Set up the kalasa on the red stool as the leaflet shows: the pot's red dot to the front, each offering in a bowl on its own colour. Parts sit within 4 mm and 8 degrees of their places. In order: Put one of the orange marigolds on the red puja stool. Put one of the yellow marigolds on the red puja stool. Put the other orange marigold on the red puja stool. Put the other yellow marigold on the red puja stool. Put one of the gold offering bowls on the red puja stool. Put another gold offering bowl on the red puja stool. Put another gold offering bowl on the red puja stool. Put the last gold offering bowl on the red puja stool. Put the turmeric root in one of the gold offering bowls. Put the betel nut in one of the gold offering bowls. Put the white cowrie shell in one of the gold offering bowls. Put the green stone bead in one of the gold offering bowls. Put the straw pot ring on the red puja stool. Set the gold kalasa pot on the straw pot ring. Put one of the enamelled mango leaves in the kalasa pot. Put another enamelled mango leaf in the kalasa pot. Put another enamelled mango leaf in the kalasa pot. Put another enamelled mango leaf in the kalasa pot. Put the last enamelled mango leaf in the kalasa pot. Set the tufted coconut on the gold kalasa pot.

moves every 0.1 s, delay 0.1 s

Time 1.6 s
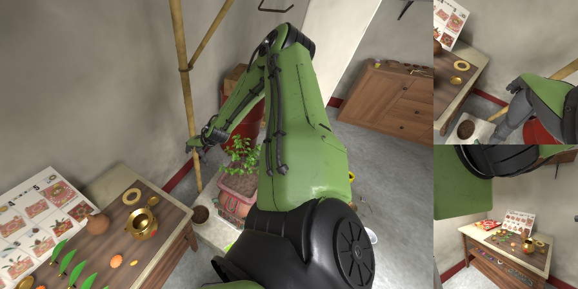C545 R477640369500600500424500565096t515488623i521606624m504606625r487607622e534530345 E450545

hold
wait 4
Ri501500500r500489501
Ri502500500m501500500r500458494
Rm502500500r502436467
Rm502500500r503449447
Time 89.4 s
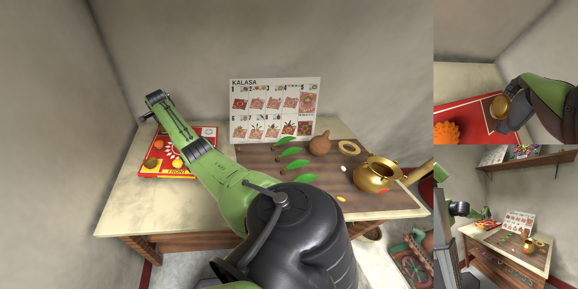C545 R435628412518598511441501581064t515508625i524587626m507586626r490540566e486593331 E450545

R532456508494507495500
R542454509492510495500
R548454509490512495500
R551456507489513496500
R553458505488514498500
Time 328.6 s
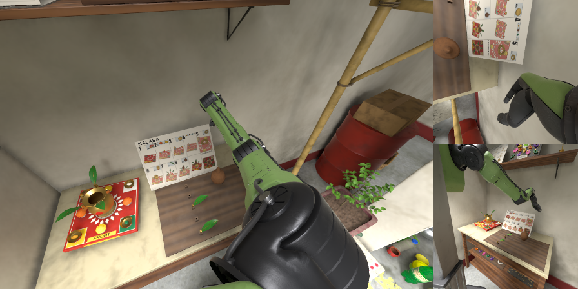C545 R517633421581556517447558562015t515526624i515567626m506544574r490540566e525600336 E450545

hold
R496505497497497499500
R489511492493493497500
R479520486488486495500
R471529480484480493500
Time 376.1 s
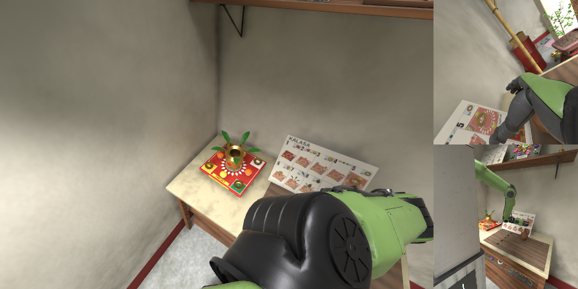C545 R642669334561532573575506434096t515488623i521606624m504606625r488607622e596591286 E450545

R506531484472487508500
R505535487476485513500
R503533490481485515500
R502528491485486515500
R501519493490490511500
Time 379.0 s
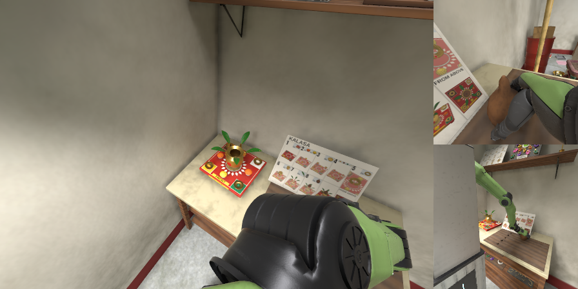C545 R644706323522582553592501461087t516497625i521599626m504600625r488600622e589605278 E450545

Rt500504500i500501500m500499500r500495500
R499500500t500504500r500495500
Rt500511501i499493501m500496500
Rt501524500i499485502m500490500
Rt502535497i499478501m500486500r500494500
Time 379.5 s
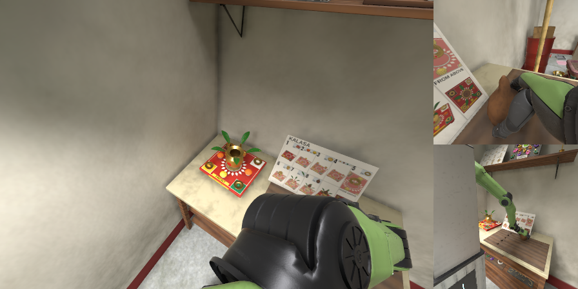C545 R644706323522582553592501461080t515502625i521597626m504598625r488593622e589605278 E450545

Ri499480501
Rt501535496m500486499r500494500
Rr500494500
hold
Ri499480501
hold
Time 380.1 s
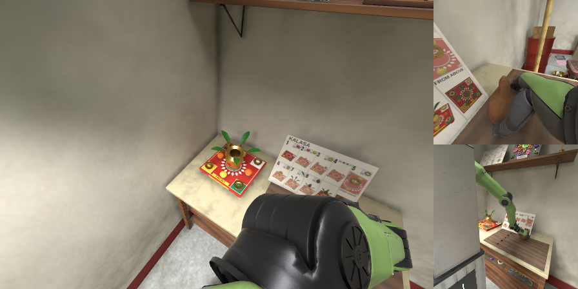C545 R644706323522582553592501461078t516503625i521596626m503596625r487591621e589605278 E450545

R500497500
R500493500
R500486499501499499500t500535496i500481501m502487500r501496500
R497482496
R487485486501501499500
R474492477500504499500
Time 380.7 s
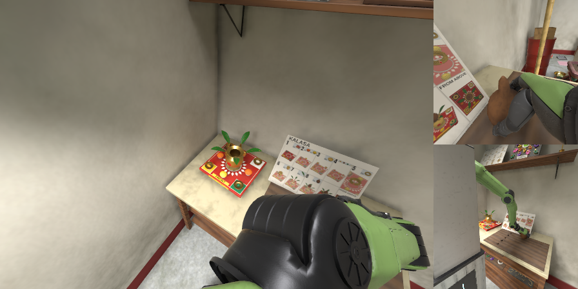C545 R643701323522581554593500462078t515503625i522595626m504596625r487591621e593599277 E450545

R464497471498504498500
R458499469495504497500r501494500
R455498470495504498500
R454497473497504501500
R455496476503506506500
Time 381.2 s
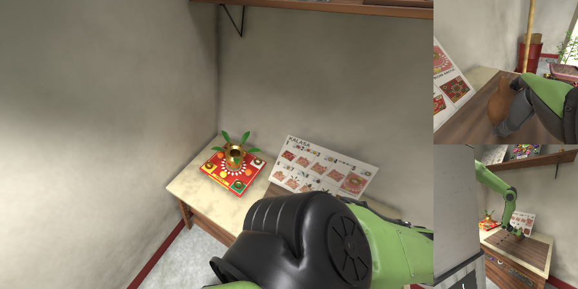C545 R624699308529583548589495455078t514503625i522595626m504596625r488591621e596596269 E450545

R457496481509510510500
R463498487513513512500
R469500492515514514500
R474501494515515514500
R477501495514515513500
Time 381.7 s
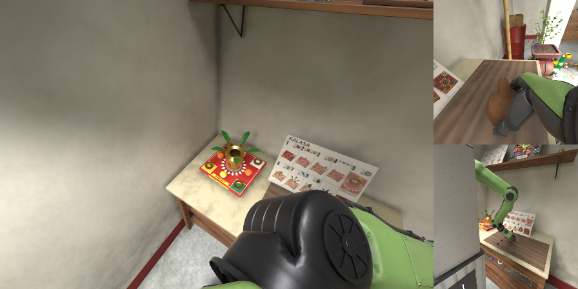C545 R603698300524579557578520440078t514503625i522595626m504596625r488591621e597595263 E450545

R479501496514516513500
R479501497513516513500
R480501498513516513500
R481500498512517513500
R482500498511518512500
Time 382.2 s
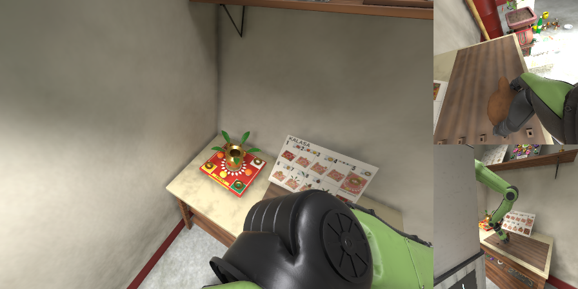C545 R591698299525568569548553430078t514503625i522595626m504596625r488591621e597594261 E450545

R483500499511518512500
R483500500511518513500
R483500500510518513500
R483500500509518513500
R484499500509519513500
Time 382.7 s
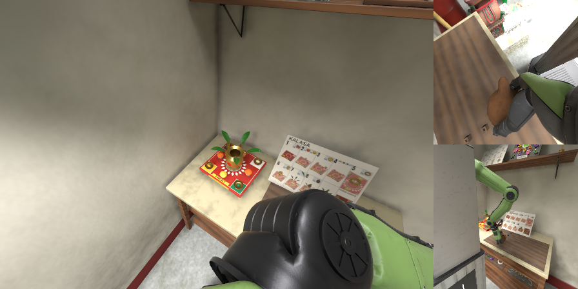C545 R582698299535560572508574434078t514503625i522595626m504596625r488591621e597594260 E450545

R485499500508519513500
R484500500507519513500
R484500500506520513500t502535496i497481500
R483499500506520513500
R483499500505520514500
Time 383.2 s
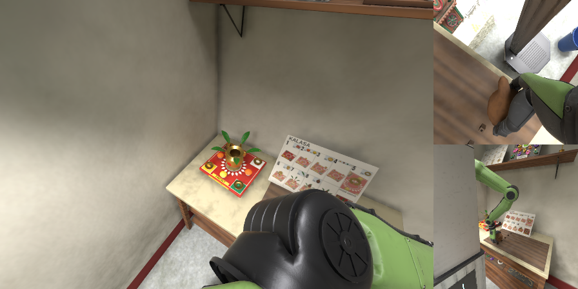C545 R574698299546560565466580450078t515503625i522595626m504596625r488591621e597594261 E450545

R483499501504520514500
R484499501503520513500
R484499501503520513500
R483498501502520514500
R482498501501520514500
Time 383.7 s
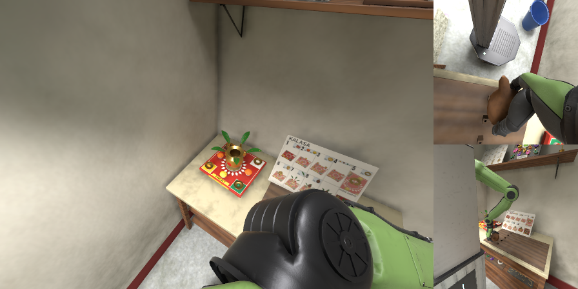C545 R565699299552569551432569476078t516503625i521596625m504596625r488591621e598593262 E450545

R483498501500520514500t499534496
R483498502500521514500
R483498502499521513500
R482497503499520513500
R482497503498520513500
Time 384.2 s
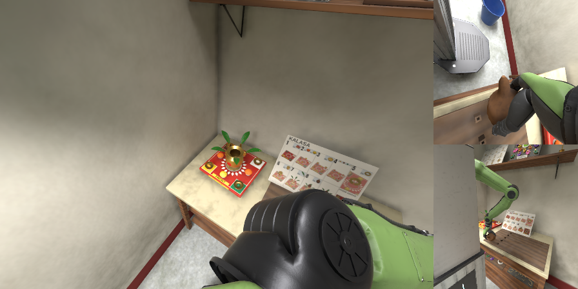C545 R556699299549582530413549508078t516503625i521596625m504596625r488591621e598592265 E450545

R483497503497521513500
R483496504497521513500t498534496i499481501m501487499
R484496505497519512500
R490498504498511508500
R496499501
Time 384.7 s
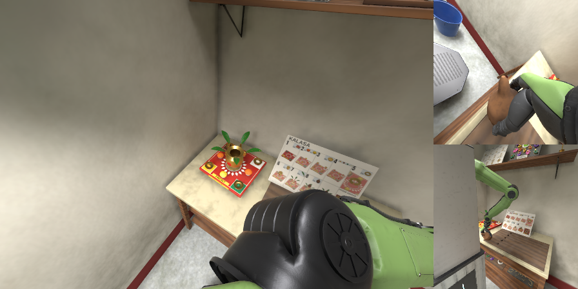C545 R546697300535593509413529540078t516503625i521595626m504596625r488591621e598592269 E450545

R499499500500501500500
hold
hold
R493498503498509505500
R487497506496518510500
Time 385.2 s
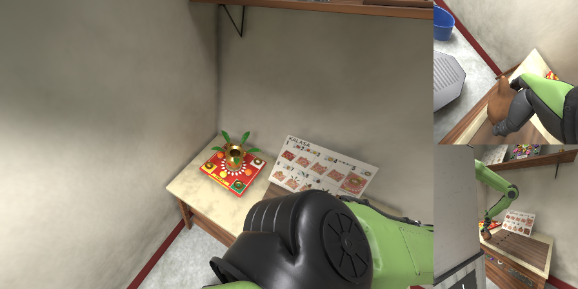C545 R545697301533594507414527543078t515503625i522595626m504596625r488591621e598592270 E450545

R485496508495521511500
R485495508494521511500
R486495509494521511500
R486495511494521511500
R487495512494521511500
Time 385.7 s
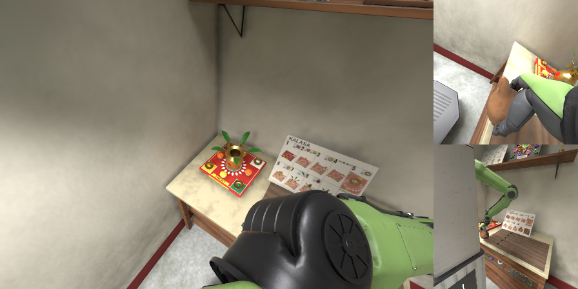C545 R538696304512599488431517570078t515503625i522595626m504596625r488591621e598592274 E450545

R488495513494521510500
R489494515494522509500
R489494516494523509500
R490494517494522508500
R491493519494523508500
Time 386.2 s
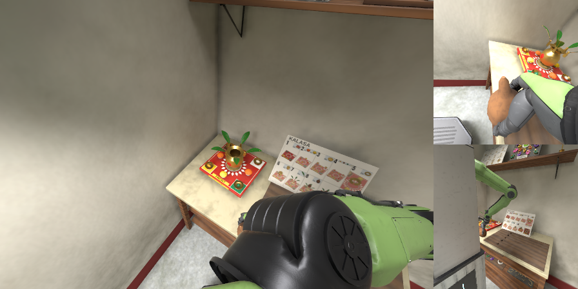C545 R530693311486596476462517591078t514503625i522595626m504596625r488591621e597592280 E450545

R492493521495523507500
R493492522496523506500
R494491523496524505500
R495491524497524505500
R498490526499524504500
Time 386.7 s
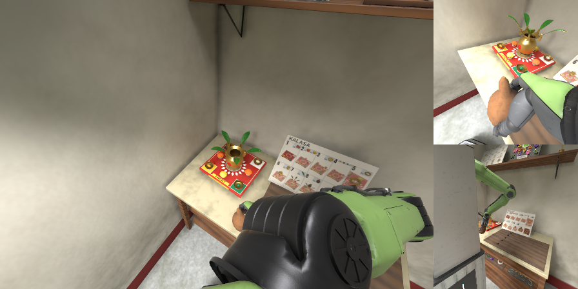C545 R526688323463590477502525597078t514503625i522595626m504596625r488591621e595591288 E450545

R500488528500525503500
R502487529501525501500
R504486530503525501500
R507485531505524500500
R510483531507523499500
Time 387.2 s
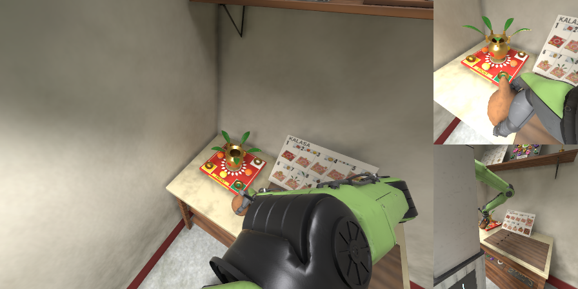C545 R526682339453588498544526586078t514503625i522595626m504596625r488591621e593589297 E450545

R512480531508523498500
R514479531510523497500
R516477533512522496500
R518474533513521495500
R519471534514520494500
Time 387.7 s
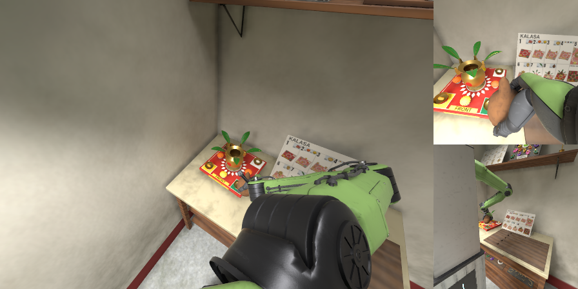C545 R534672358463587531578511562078t514503625i521595626m504596625r488591621e589588305 E450545

R518470535514518494500t502535497i498482501r501494501
R513470538513516494500
R508470540512513494500
R499473543509508496500
R490477545506502498500
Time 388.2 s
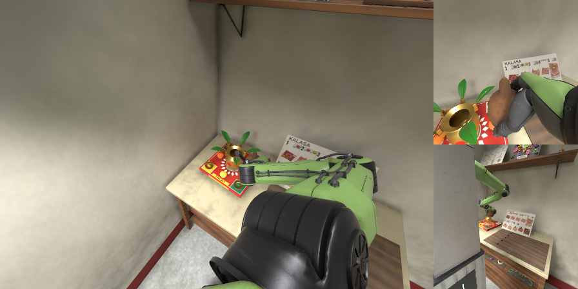C545 R543656379487579560594490534078t513502625i521595626m504596625r488591622e583589312 E450545

R481484545502497500500
R475492544499492502500t503536497r501495500
R474502543497488503500
R475512539496486502500
R479520531496488502500
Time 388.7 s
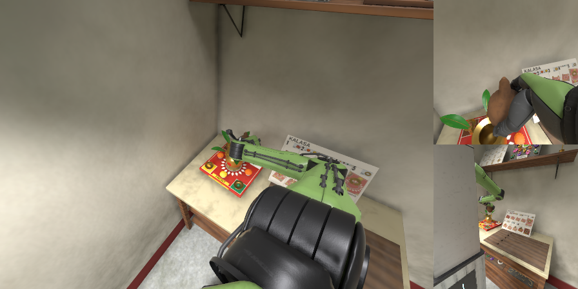C545 R533651404481578560591491540078t514502625i521595626m504596625r488591622e572599317 E450545

R485523522496491502500
R491519512497494502500
R494511505499496501500
R497504501
R499500499500499500500
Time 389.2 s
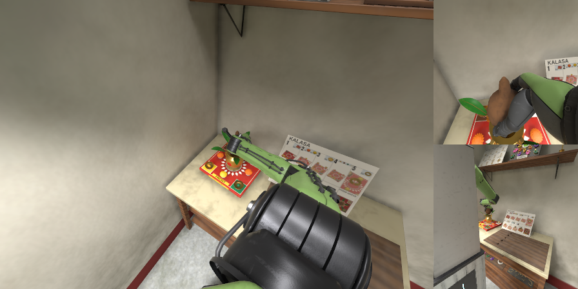C545 R525661415471581551584497553078t514502625i521595626m504596625r488591622e560608318 E450545

hold
hold
R499499499
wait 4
R499498498
hold
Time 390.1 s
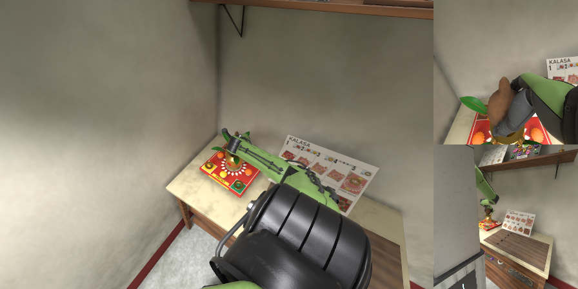C545 R525662415470581551584497554078t514502625i521595626m504596625r488591622e560609318 E450545

hold
hold
R500503500499500500500
R500507500
R500512500498501501500
R500516500497501502500
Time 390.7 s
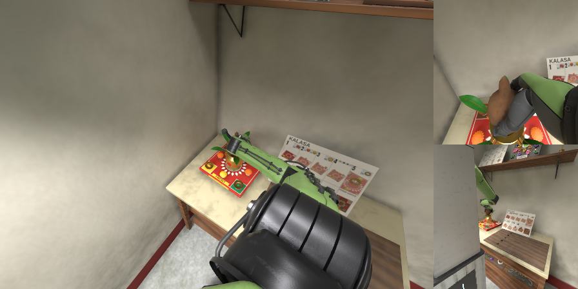C545 R525663415470581550584498554078t514502625i521595626m504596625r488591622e559609317 E450545

R499515500t503535496i498482501
R501510499499498501500
R500507499
R501505499500499500500
R500501499500499500500
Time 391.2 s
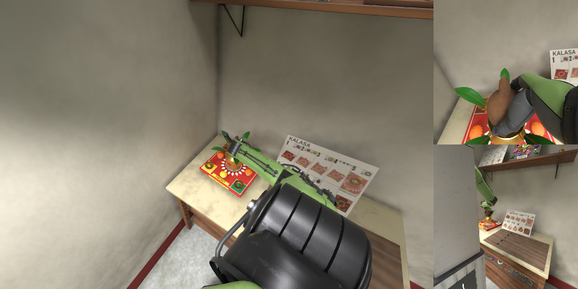C545 R525671415468582547584501555078t516503625i521595626m504596625r488591622e555612317 E450545

hold
hold
R500500500t500526498i498486501m501491500r501496500
Rt500509500i499495500m500497500r500499500
Rt500499500i500501500m500501500r500501500
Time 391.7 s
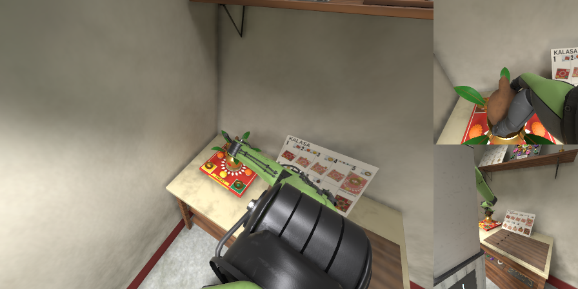C545 R525672416467582547583501556078t516502625i521595626m504596625r488591622e555612317 E450545

R500499500t500498500i500502500m500502500r500502500
Rt500497500i500503500m500503500r500504500
Rt500497500i500501501m500504500r500505500
Rt500491499i500506499m500507500r500511500
Rt499492499i500504499m501505500
hold
Ri500501500
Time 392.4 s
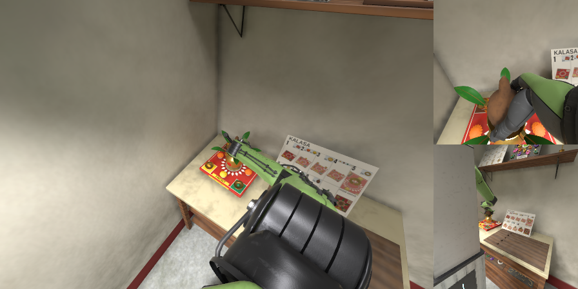C545 R525671416467582547583501556096t516492624i521602625m504604625r487602622e555612317 E450545

Ri500501500
Rr500501500
R500496500
R500490499501501499500
R500478499503501498500t500497499i500502499m500502500r500502500
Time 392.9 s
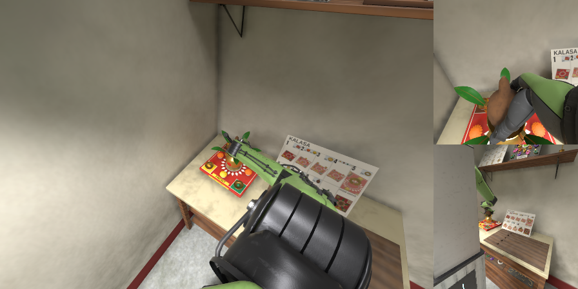C545 R525671416468582547583501556096t516490624i521604625m504604625r487605622e555612317 E450545

R499464498505501497500
R501462488505500496500
R503475469503499496500i500501500
R501487453501498497500
R495493442500498500500
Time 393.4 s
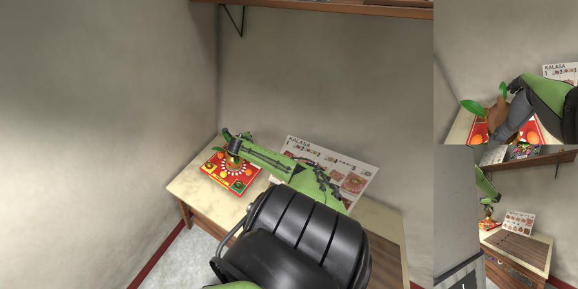C545 R526655410473580553583492555096t516488623i521606624m504606625r487607622e567604317 E450545

R491493440499499502500
R490491443498500502500
R491491454498500502500
R494494469
R497497483
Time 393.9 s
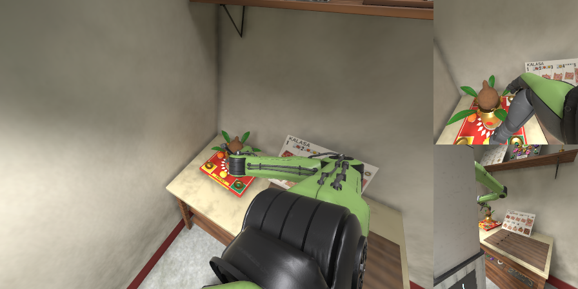C545 R523650380470580552582494556096t515487623i521606624m504606625r487607622e580592314 E450545

hold
hold
hold
hold
hold
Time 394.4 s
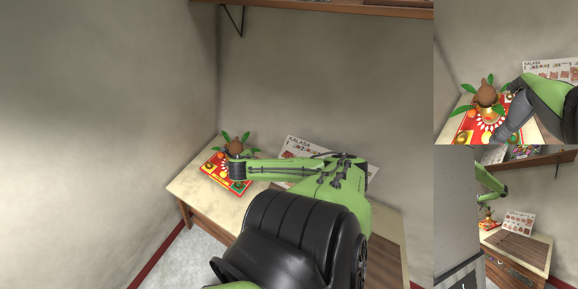C545 R522649376470581551582495556096t515487623i521606624m504606625r487607622e581591313 E450545

hold
hold
R500501500
hold
R500500500
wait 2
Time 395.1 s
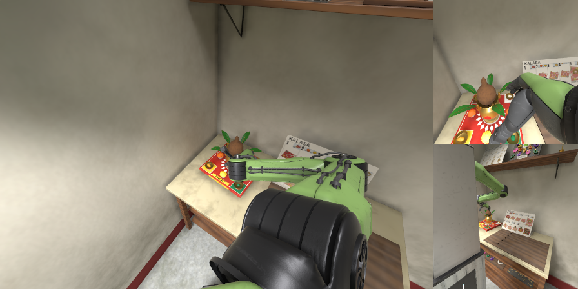C545 R522649376470581551582495556096t515487623i521606624m504606625r487607622e581591313 E450545

hold
hold
hold
hold
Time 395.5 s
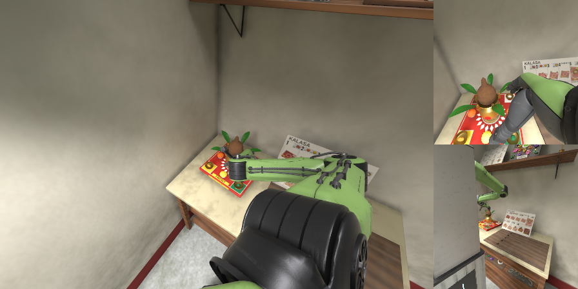C545 R522649376470581551582495556096t515487623i521606624m504606625r487607622e581591313 E450545

hold
hold
hold
hold
hold
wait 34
done
